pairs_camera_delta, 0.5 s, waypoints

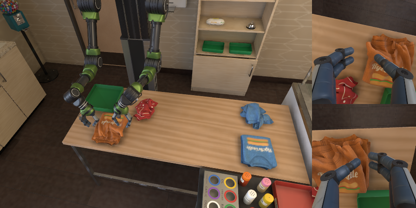R -418 131 1351, 2 79 62, -99 -9 14, 16, tips 0 -16 142, 12 17 145, -12 17 145. L -207 125 1303, 0 83 55, -99 -7 11, 43, tips 0 31 146, 12 -30 147, -12 -29 147. Base. Camera 1190, -6 -68 -73

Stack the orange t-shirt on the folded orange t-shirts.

R: position x=+37 y=+50 z=+21 rotation rx=+5.1 ry=-2.1 rz=-3.4 grip=+7 thumb thumb_x=+0 thumb_y=-5 thumb_z=+3 index index_x=+0 index_y=+2 index_z=+2 middle middle_x=+0 middle_y=+2 middle_z=+2 | L: position x=+0 y=-1 z=+0 grip=+1 thumb thumb_x=+0 thumb_y=+0 thumb_z=+0 index index_x=+0 index_y=+0 index_z=+0 middle middle_x=+0 middle_y=+0 middle_z=+0 | base forward=+0 left=+0 turn_left=+0.0
